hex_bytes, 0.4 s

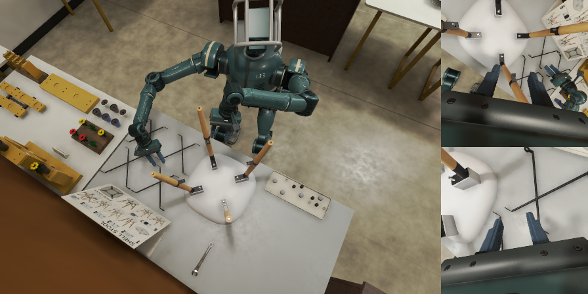R -388 1143 425, 30 83 -48, -95 23 -20, 42. L -55 865 432, -28 92 -28, -96 -29 0, 50. Base. Camera 2003, -5 91 40, 100 6 0

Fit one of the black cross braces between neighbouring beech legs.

8008008008008008009D88008008008008008008A785A504995
